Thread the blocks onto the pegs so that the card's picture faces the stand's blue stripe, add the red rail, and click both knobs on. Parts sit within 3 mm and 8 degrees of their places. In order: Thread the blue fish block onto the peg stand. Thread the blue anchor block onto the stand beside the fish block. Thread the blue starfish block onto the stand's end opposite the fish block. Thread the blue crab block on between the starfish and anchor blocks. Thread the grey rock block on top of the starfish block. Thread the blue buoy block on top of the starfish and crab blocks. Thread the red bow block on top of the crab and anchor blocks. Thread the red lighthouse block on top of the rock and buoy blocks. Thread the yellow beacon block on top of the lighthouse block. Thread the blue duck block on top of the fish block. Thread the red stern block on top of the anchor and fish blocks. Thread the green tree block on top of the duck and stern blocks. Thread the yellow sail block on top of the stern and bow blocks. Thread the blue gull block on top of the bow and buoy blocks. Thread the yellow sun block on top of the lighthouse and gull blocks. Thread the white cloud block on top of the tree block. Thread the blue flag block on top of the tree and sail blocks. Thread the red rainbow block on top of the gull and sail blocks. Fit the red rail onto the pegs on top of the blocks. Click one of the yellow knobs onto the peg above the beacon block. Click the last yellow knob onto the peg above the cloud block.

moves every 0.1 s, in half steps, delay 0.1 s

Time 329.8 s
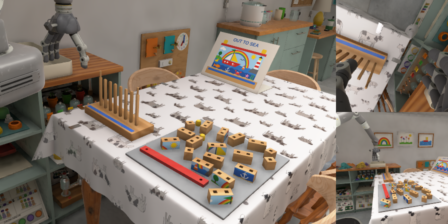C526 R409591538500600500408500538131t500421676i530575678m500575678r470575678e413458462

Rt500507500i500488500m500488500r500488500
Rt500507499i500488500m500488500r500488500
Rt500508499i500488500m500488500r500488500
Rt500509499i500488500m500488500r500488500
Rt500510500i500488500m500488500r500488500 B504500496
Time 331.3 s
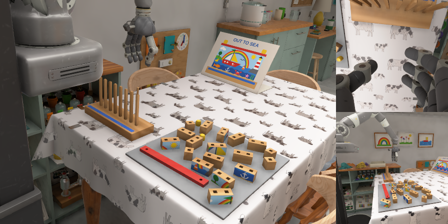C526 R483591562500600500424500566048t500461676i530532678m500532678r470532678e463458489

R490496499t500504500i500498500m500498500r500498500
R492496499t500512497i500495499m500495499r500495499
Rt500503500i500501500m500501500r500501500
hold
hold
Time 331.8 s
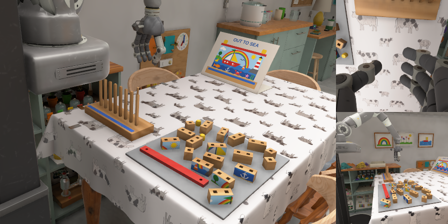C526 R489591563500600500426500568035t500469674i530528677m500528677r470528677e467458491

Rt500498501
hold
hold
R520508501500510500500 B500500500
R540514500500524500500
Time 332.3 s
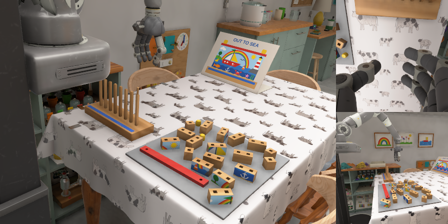C526 R489591563500600500426500568041t500466676i530531678m500531678r470531678e467458491

R559520500500548500500
R566524501502570500500
R562526503502580500500
R561524500502582500500
R556522502502582500500
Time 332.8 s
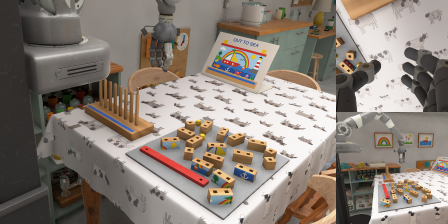C526 R504597564500600500470500595041t500466676i530531678m500531678r470531678e471465495

R554522502502584500500
R550522501502584498500
R553522499500582498500
R553524499500582498500
R554530502502582498500
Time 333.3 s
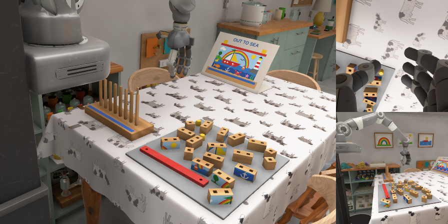C526 R519603564500600501549499587041t500466676i530531678m500531678r470531678e472474500

R558534502502580498500
R559536500502572498500e509558521
R546538500502552498500e510552516
R530534502502530498500
R516518500500512498500
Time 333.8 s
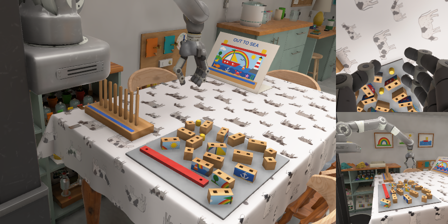C526 R534613565502600501594498535041t500466676i530531678m500531678r470531678e475489506

hold
hold
hold
hold
R499504478500504500500
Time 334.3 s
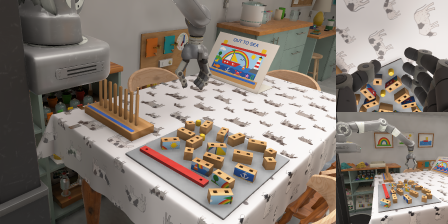C526 R536615565503600500595497530041t500466676i530531678m500531678r470531678e476492506

R498506453500508500500
R500506427502520500500
R501510407500532500500
R501514393500546500500
R498518385500556500500
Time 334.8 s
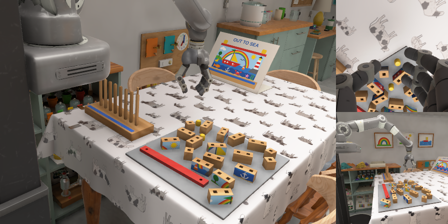C526 R536617550503600501599497515041t500466676i530531678m500531678r470531678e475483503

R499518381500560502500
R501520379498562502500
R501522381498562500500
R500524385500558500500
R499526393500546500500
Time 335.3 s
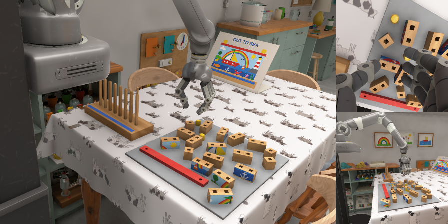C526 R536622517503600499591497458041t500466676i530531678m500531678r470531678e478475498

R499528405498536500500
R499528433498522502500e525508491
R500526460498510502500
R501516482
hold
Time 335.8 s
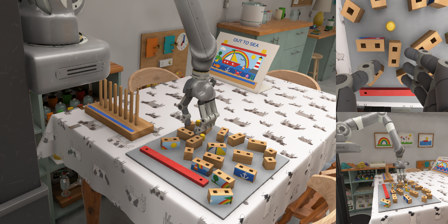C526 R536630495502600498574498433041t500466676i530531678m500531678r470531678e486475494

hold
hold
R500520502
R499538504t500505499i500498500m500498500r500498500
R499540504t500502500
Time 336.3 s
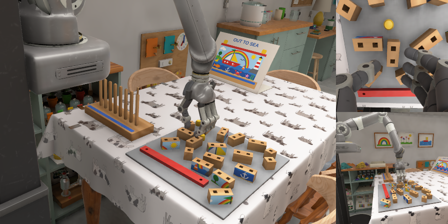C526 R536632494502600498574497433041t500466676i530531678m500531678r470531678e487477494

R500534502t500506499i500497500m500497500r500497500
R500526500502500498500t500500501i500501500m500501500r500501500
R498518500t500499500i500500501m500500501r500500501
R500516500m500501500r500501500
R500518500
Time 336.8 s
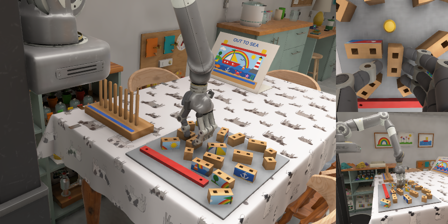C526 R536641495502600498574497433037t500470676i530530678m500530678r470530678e492483495

R500516500
R500514500500500500500t500504500i500495499m500496500r500496500
R500508500i500494499
R500504500t500504500i500494499m500496500r500496500
Rt500504500i500496500m500495500r500495500
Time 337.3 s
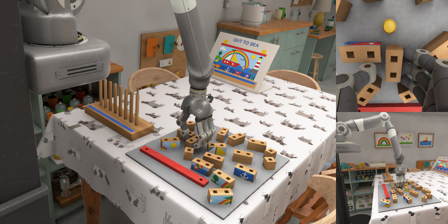C526 R536645495502600498574497433033t500471676i530526678m500527678r470527678e493486495

Rt500502500i500499500m500499500r500499500
Rt500510497i500495499m500495499r500495499
Rt500519493i500490497m500491497r500491497
R500496500t500522491i500488496m500489496r500488496
R500476500t500519492i500490496r500489496
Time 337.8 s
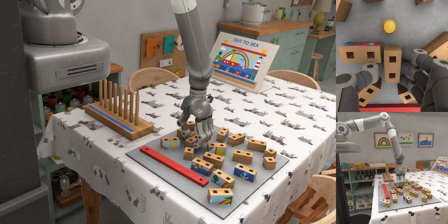C526 R536645495502600498574497433025t500476675i530523678m500524678r470524678e493486495

R498452502t500518493i500489496m500489497r500489497
R490434511500498500500t500517494i500489497m500490497
R479424519500494500500
R458424543500480500500i500490497
R437428564498468500500t500517494r500490497
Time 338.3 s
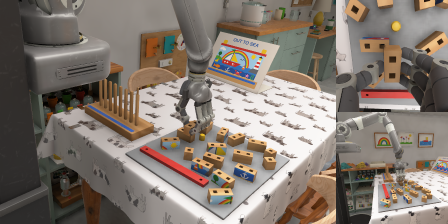C526 R533629498503600499577497436024t500476675i530522678m500523677r470524678e486475494

R423436576498460500500t500516494m500491497
R416442581498454500500
R412448581498448500500t500515495i500491497m500491498r500491497
R409454576498444502500
R405456573500442502500m500492498
